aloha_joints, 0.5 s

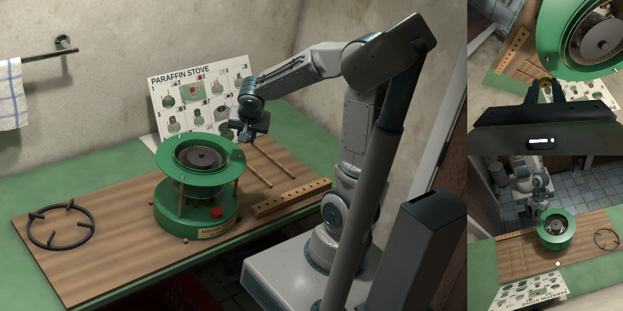R joints 1 3 15 131 -38 37 -96, 461 12 287, 33 -29 -90, 66 75 0, 24. Torso joints 575. Base. Camera -630 977 1253, 62 -53 -58, -58 -81 12
[0.022, 0.051, 0.257, 2.283, -0.662, 0.641, -1.681, 0.22, 0.575, 0.000, 0.000, 0.000]

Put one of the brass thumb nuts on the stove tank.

[-0.040, 0.037, 0.311, 2.327, -0.676, 0.671, -1.546, 0.19, 0.575, 0.000, 0.000, 0.000]
